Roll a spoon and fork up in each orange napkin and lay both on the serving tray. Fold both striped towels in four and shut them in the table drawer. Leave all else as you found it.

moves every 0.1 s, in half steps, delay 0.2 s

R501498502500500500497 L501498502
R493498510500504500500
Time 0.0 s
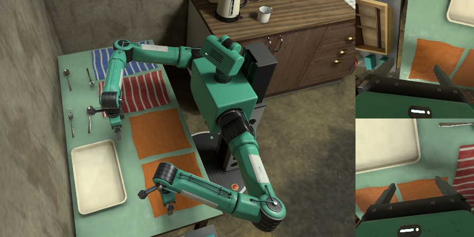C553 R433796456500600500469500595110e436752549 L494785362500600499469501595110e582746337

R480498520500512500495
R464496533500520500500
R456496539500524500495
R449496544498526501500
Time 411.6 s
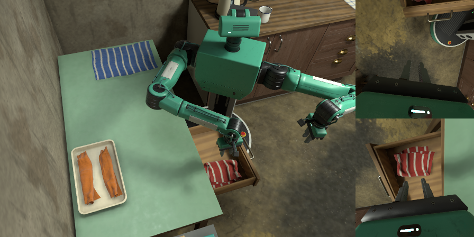C553 R564814437500600500404500473036e478749474 L652784435496600500495499600021e723766482

R451474533500508500500 L424510477502478499500
R450482531500506500500 L420510476501476497503
R445490529501506502500 L416510474499476498500
R441494530501506502500 L412510473500474500500
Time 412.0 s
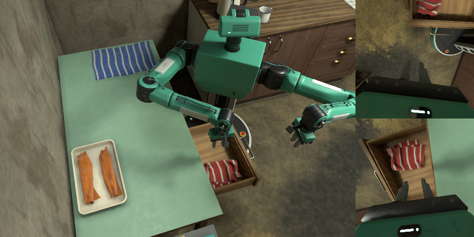C553 R554808444500600499402500479036e467746480 L637787429497600501480499598021e714764467

R438496532502508499500 L409512472500474500500e438486429
R434498533502510499500 L407512473500472500500
R428498536500510500500e441500545 L404512470500472500500
R427498537500508500500e440496553 L401514469500472500503
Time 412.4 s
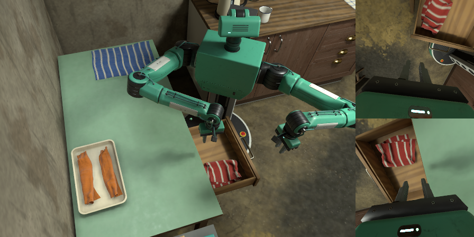C553 R542807449500600500401500484036e455746488 L618790423498600500462499592024e701761452

R427498537500508500500 L399514470500470500500
R427500537500510500500 L399512470500470500500
R428498536500510500500 L397512469500470500500
R430498535501510502500 L396514467499470498500
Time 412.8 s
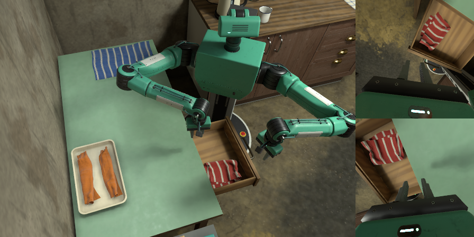C553 R527807456500600500400500490036e442746500 L598793416498600500443499582027e683760439

R436498533501508502500 L396514467499470498500
R440498528500508500500 L397514469500470500503
R446498526500506500500e464504553 L399514468498470501500e401496469
R452498525500506500500e471502548 L399514468498470501500e400494476
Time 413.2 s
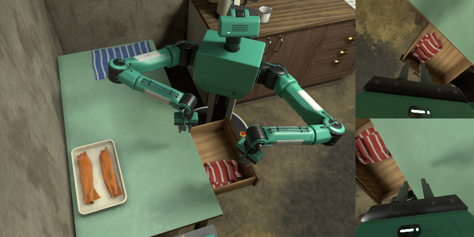C553 R513807463500600500400500497036e432748512 L576796409499600500426499568027e663760429

R472498517 L400512467500472500500e400496481
R490500507 L402514467500472500500
L405514468500472500500
L408514469500472500503
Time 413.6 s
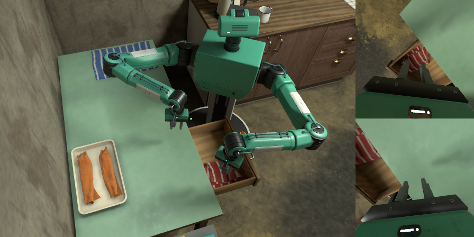C553 R505807467500600499400500500036e428747519 L555799402499600500414499551030e641759425

L410512470498472501500
L414510472498474501504
L418510473498476501500
L423510473500476500500
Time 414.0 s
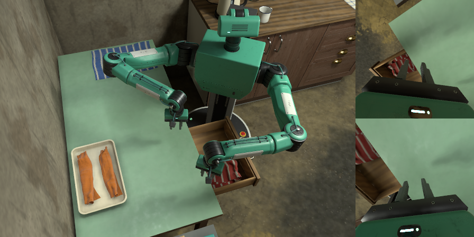C553 R504807467500600500400500500036e428747519 L535802395500600500405500532034e620760425

L425510474500478500500
L430510476498480501500e401496528
L436510478498480501500
L443506479498482501500
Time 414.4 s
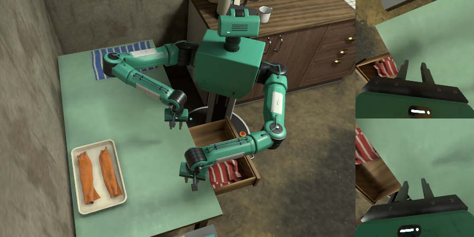C553 R504807467500600500400500500036e428748519 L518805389500600501401500516034e600760429

L448506481500484500500
L457504482500486500500
L475502489498492501500
hold
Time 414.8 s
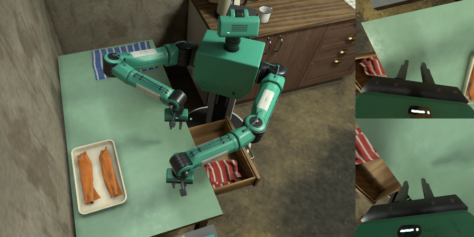C553 R504807467500600500400500500036e428748519 L506807385501600501400501502034e580760439

hold
hold
hold
hold
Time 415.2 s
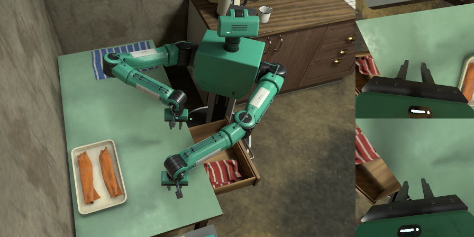C553 R505807467500600500400500500036e428748519 L504807383500600500400500500034e578760440

L504498505
L506498504
L508498503
hold
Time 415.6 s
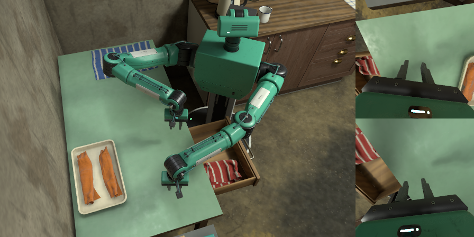C553 R504807467500600500400500500036e428748519 L503807384500600500400500500034e578760440

R503498501
hold
B500500498
B500500493
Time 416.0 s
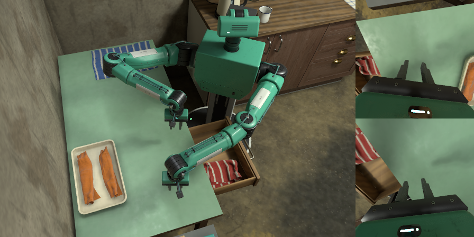C553 R504807467500600500400500500036e428748519 L504807384500600500400500500034e579760440

B500500485
B500500476
B500500467
B500500460
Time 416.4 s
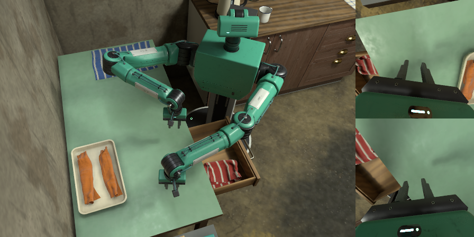C553 R501807470500600500400500504036e426748525 L497807387500600500400500504034e574760440

B500500452
B500500445
B500500439
B500500433
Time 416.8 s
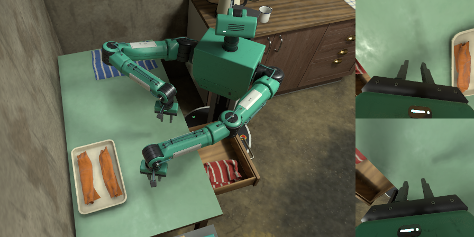C553 R489807481500600500402500518036e423748546 L474807399500600500402500518034e557760441

B500500428
B500500423
B500500420
B500500417
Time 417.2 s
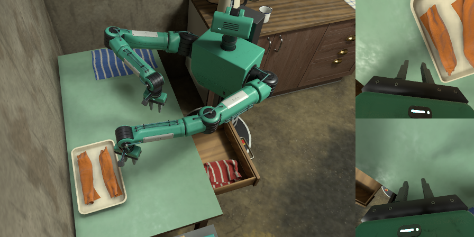C553 R476807498500600500406500535036e422748569 L447807420500600500406500535034e540760446

B500500415
B500500414
B500500413
B500500414
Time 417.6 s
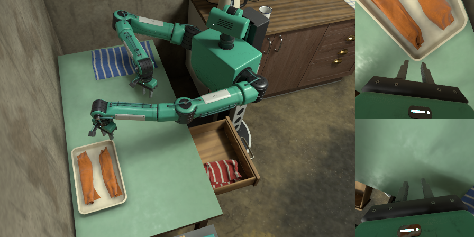C553 R463807528500600500419500559036e432748616 L414807462500600500419500559034e507760463

B500500415
B500500418
B500500421
B500500425
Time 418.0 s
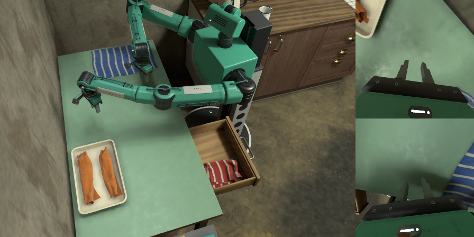C553 R458807554500600500434500575036e444748642 L396807500500600500434500575034e490760478

B500500430
B500500435
B500500441
B500500448
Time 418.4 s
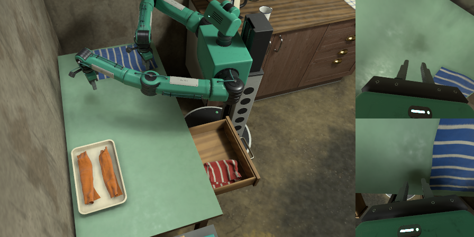C553 R460807583500600500454500589036e471748675 L387807544500600500454501589034e471760504

B500500455
B500500462
B500500470
B500500479
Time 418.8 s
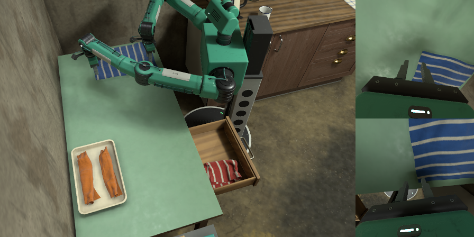C553 R464807599500600500466500594036e487748688 L386807571500600499466500594034e464760520

B500500488
hold
hold
R503520497 L505520496
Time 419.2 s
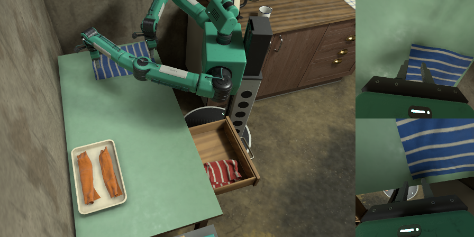C553 R466807603500600500470500595036e493748692 L387807579500600500470500595034e462760525

R505542496 L504542494503500501500
R505560496503498501500 L503562492
R504566494 L502566490503498501500
R506562493503498501500 L503562492503498501500
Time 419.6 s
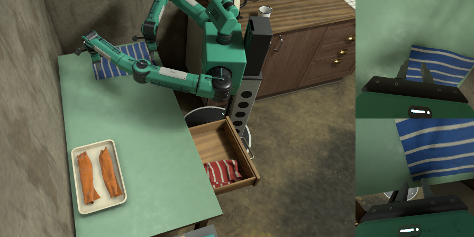C553 R466815603500600500470500595036e491751692 L387815578500600501470499595034e461765521

R507554495e489520490 L504552494
R505540498e492516491 L505542496
R502530499 L503532497
R502526499 L503526497
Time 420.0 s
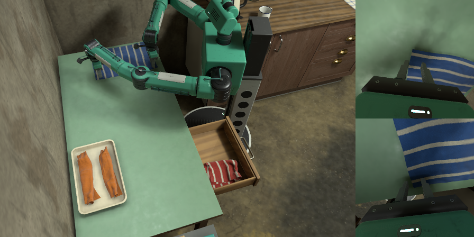C553 R467827602499600502469498595036e489756690 L387827577499600502469498595034e461772518

R502526499 L504524498
R501518497 L504518498
R501510497 L504510498
R501506497 L504506498
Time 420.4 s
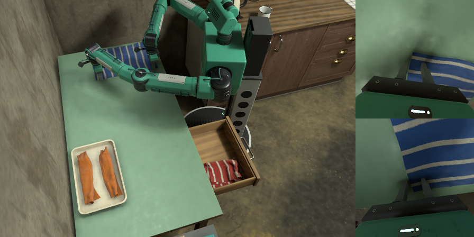C553 R467832602499600501469498595036e488759690 L386832577499600502469498595034e461775519

R502506499502500499500 L503506497
R502506499
hold
hold
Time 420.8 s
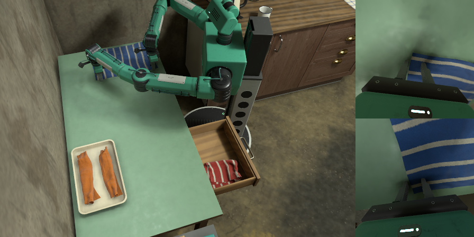C553 R467832602499600502469498595036e488760689 L386832577499600502469498595034e461775519

R502506499500500500497 L504506498
R503506501500500500494 L502506499502500499495
R501506502 L503506501
R501506502500500500494 L502508504499500498493
R502506504
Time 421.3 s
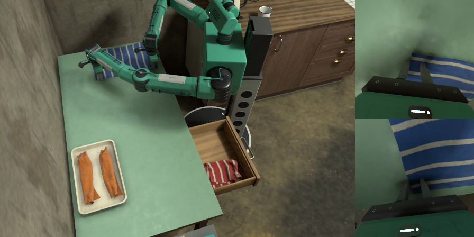C553 R467832602499600502469498595030e488760690 L386832577499600502469497595030e461775519

R500506504499500498494 L502508504500500500495
R500506504 L502508504
R500506504500500500494 L501508502500500500494
R501506506 L500508504
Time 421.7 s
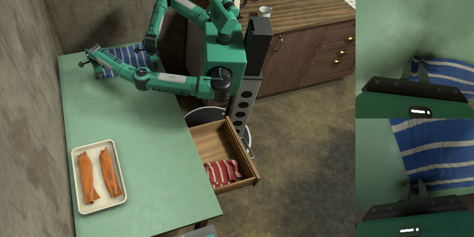C553 R466832603499600502469498595020e488760690 L386832578499600502469497595019e462775521

R501506508500500500494 L499508503499500498495
L499508503
R503506507499500498494 L501508502500498500497
R503506507501500497494 L501508502
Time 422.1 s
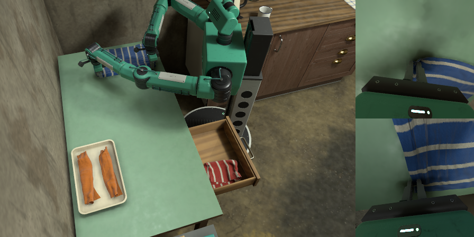C553 R466832604498600502469498595012e489760691 L386832579499600502470498595009e462775524

R502506505501502497497 L500508500500500500500
R502506505 L499508503
hold
R502506505 L501508502
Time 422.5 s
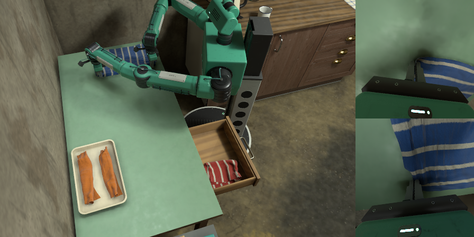C553 R465832605499600502469498595002e490760692 L386832580500600502469498595004e463775526

L500508500
hold
hold
hold
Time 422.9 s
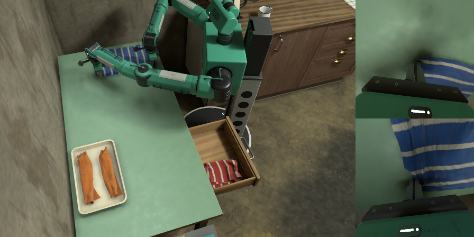C553 R465832605499600502469498595002e490760692 L385832581500600502469498595004e463774528

R504490500 L500492496
R504472500 L502474495
R507456495499500498500 L503456492498500501500
R509448490e503472501 L505446487
R509446485497500499500e500472496 L508444483498500501495
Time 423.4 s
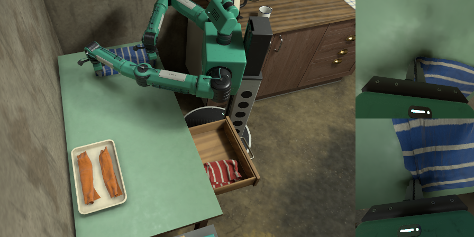C553 R465829606499600502469498595002e491758693 L385829581500600502469498595003e463772526

R509448481e498476495 L509446476497500499500
R509452472e490476483 L510450469e489470465
R511454465 L513450464
R514454457 L515452454
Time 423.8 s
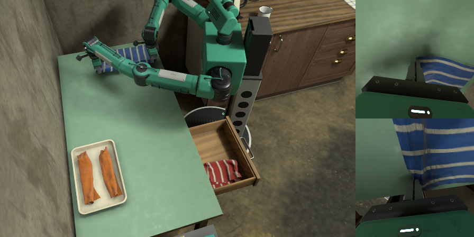C553 R467818603500600500469500595002e490752691 L386819578500600500469500595002e461766520

R516458458 L517456455
R512474473 L512472468
R506490489
hold
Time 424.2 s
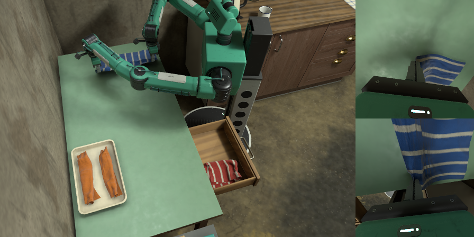C553 R469810595500600500469499595002e487747685 L389810570500600500469500595002e460762508

hold
hold
hold
hold
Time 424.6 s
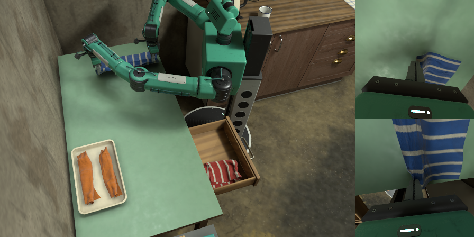C553 R469809594500600500469500595002e486747685 L389810569500600500469500595002e460762508

hold
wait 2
R509492476 L508492474
R517486453 L516484452
R521482438 L520480437
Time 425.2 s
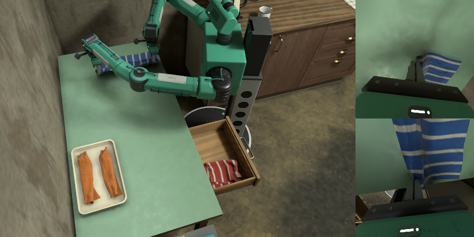C553 R469809594500600500469500595002e486747685 L389809569500600500469500595002e460762508

R521482438 L521482438
R521488443 L520488441e503496437
R521496443 L522494440e505498437
R523500433498500501500 L525498428e509500426
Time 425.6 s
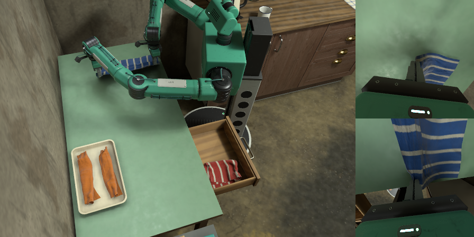C553 R473806582500600501469499595002e479744673 L393806557500600500469500595002e460762490

R528500420e468488422 L527500418
R530498408e467486410 L530498408
R532496405e468490403 L533496402
R534498404e473494398 L534498400
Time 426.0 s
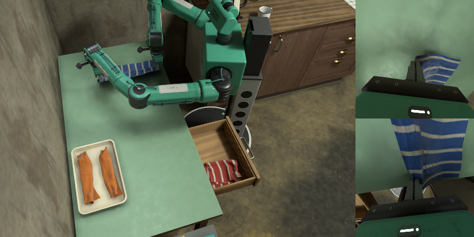C553 R478806568500600500469500595002e473741657 L398806542500600500469500595002e463761473

R532498405e479496398 L533498400
R531500408e485498402 L531498408
R528498415e491500410 L529498413
R525498428e495500424 L526496425
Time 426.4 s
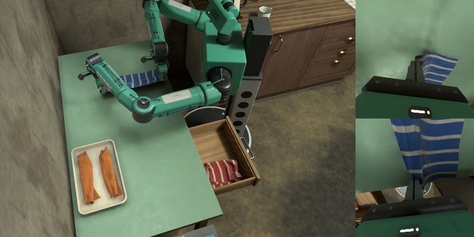C553 R483806550500600501469499595002e469739640 L404806524500600501469499595002e468762458

R523498442 L521496438
R516498458 L517498455498500501500
R512498468 L513498466
R510498474 L510498474
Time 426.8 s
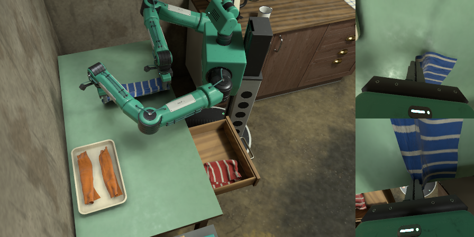C553 R489806533500600501469499595002e468738621 L409806507500600501469499595002e477763443

R509498476 L509498476
R507498486 L508498483
hold
hold
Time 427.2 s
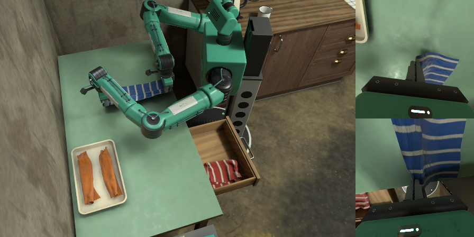C553 R491806527500600500469500595002e468739616 L411806501500600500469500595002e480763439

hold
hold
hold
R503500503 L500498504
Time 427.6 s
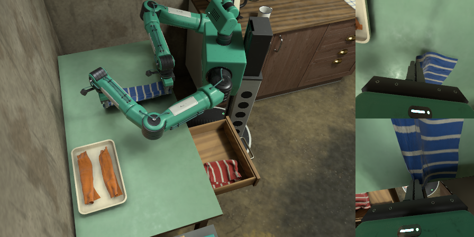C553 R491806527500600500469500595002e468739616 L411806501500600500469500595002e479763439

L498498505
R502498505
hold
hold
hold
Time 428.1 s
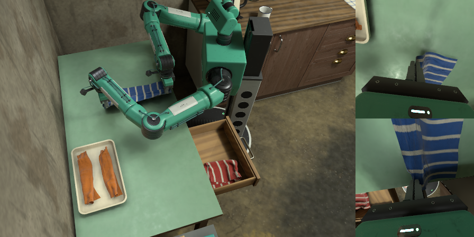C553 R491806527500600500469500595002e468739616 L411806501500600500469500595002e479763439

hold
R499498494 L499496492
R495498485 L497496477
R490500478 L494498466
R490500476 L494498461
R489498474 L493498459
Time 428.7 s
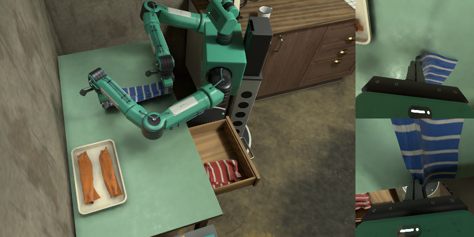C553 R490806526500600500469500595002e468739615 L410806499500600500469500595002e480763438

R489498474 L491498460
R490498478 L493498464
R492498482 L496496471
L498496486
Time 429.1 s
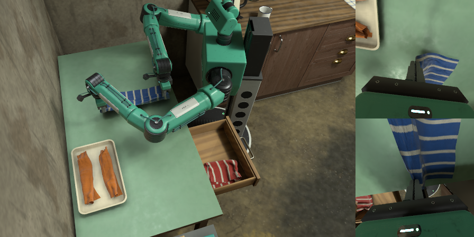C553 R487806519500600500469500595002e468740609 L408806490500600500469500595002e483764435

hold
hold
hold
R503500501
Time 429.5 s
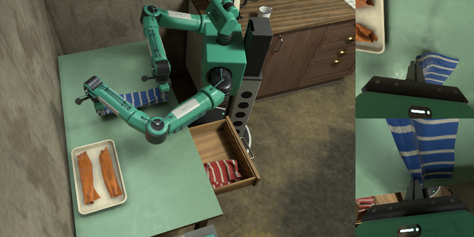C553 R486806517500600500469500595002e468740608 L408806487500600500469500595002e483764434

hold
R503500507497500499500 L501496513498502501500
R507500516493502499500 L500496535493504499500
R509500525489506496500e494504540 L501494556488506499500e467486543
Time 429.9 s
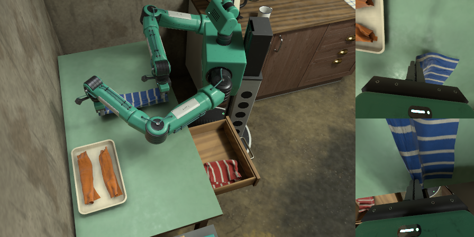C553 R486806517500600500469500595002e468741609 L408806487500600500469500595002e483764434

R510500528487508495500 L499494566486508498500
R509502526485508496500 L500496564486508498500
R509506526488508497500 L500502559488508497500
R504512529488506497500 L498508555488506497500
